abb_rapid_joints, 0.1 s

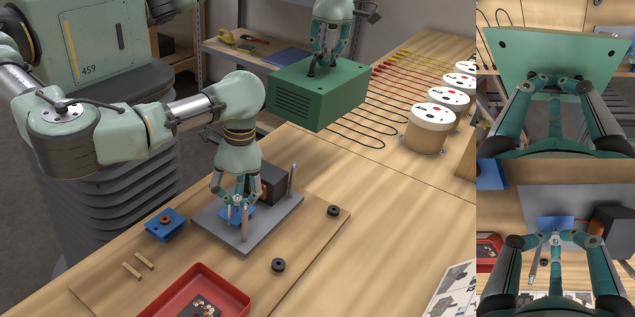R joints 86 11 -89 88 -130 109 162, 502 6 90, 0 0 -100, 51 86 0, 17, tips 0 -17 146, 14 8 146, -14 8 146. L joints 121 49 -106 91 -111 121 -60, 501 316 295, 0 0 -100, 50 -86 0, 0, tips 0 4 146, 5 -5 146, -5 -4 147. Torso joints 333. Base. Camera 869 -458 632, -50 63 -60, 77 63 2
T_ROB_R: MoveAbsJ [85.7,11.4,-88.9,88.0,-129.6,109.2,161.9], vmax, fine, tool0;
T_ROB_R: g_MoveTo 16.7;
T_ROB_R: Set_thumb [0.0,-16.7,146.0];
T_ROB_R: Set_index [14.0,8.1,145.8];
T_ROB_R: Set_middle [-13.9,8.4,145.8];
T_ROB_L: MoveAbsJ [121.1,48.8,-105.5,91.2,-111.4,120.9,-60.2], vmax, fine, tool0;
T_ROB_L: g_MoveTo 0.0;
T_ROB_L: Set_thumb [0.0,3.8,146.4];
T_ROB_L: Set_index [4.8,-4.5,146.1];
T_ROB_L: Set_middle [-5.2,-4.3,147.2];
Set_torso [333.1];
Set_base [0.0,0.0,0.0];

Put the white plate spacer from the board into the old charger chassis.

T_ROB_R: MoveAbsJ [83.9,11.4,-89.4,87.5,-130.6,107.8,162.3], vmax, fine, tool0;
T_ROB_R: g_MoveTo 2.0;
T_ROB_R: Set_thumb [0.0,-11.3,143.8];
T_ROB_R: Set_index [7.2,3.6,142.8];
T_ROB_R: Set_middle [-7.1,4.2,142.7];
T_ROB_L: MoveAbsJ [121.3,48.8,-105.6,91.1,-111.4,121.0,-60.4], vmax, fine, tool0;
T_ROB_L: g_MoveTo 47.9;
T_ROB_L: Set_thumb [0.0,-26.3,122.9];
T_ROB_L: Set_index [-29.5,16.7,110.5];
T_ROB_L: Set_middle [30.9,17.6,109.6];
Set_base [0.1,0.1,0.0];
